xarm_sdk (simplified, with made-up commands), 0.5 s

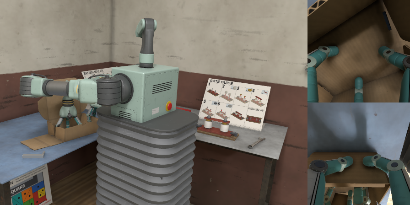R 435 -91 44, 3 23 -97, -83 55 11, 26, tips 0 -21 144, 17 8 143, -21 10 144. L 480 54 17, 0 -1 -100, 7 100 -1, 84, tips 0 50 147, 44 -25 146, -42 -25 146. Base. Camera -713 1006 590, 54 -80 -25, -82 -57 6
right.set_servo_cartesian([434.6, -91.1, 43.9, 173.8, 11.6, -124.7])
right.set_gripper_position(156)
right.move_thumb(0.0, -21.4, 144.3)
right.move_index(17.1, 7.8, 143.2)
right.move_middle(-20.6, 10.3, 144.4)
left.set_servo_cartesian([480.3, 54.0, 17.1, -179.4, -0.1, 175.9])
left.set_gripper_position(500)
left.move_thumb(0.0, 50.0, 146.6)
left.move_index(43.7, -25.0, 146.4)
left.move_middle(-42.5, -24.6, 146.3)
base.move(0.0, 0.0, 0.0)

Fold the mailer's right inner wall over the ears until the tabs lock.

right.set_servo_cartesian([433.9, -92.9, 42.6, 169.8, 17.2, -125.4])
right.set_gripper_position(5)
right.move_thumb(0.0, -7.9, 140.2)
right.move_index(1.3, 0.5, 137.0)
right.move_middle(-0.5, 1.0, 136.4)
left.set_servo_cartesian([479.7, 55.1, 6.8, -180.1, -0.5, 176.0])
left.set_gripper_position(523)
left.move_thumb(0.0, 49.0, 147.0)
left.move_index(41.1, -27.4, 148.2)
left.move_middle(-49.5, -29.6, 148.3)
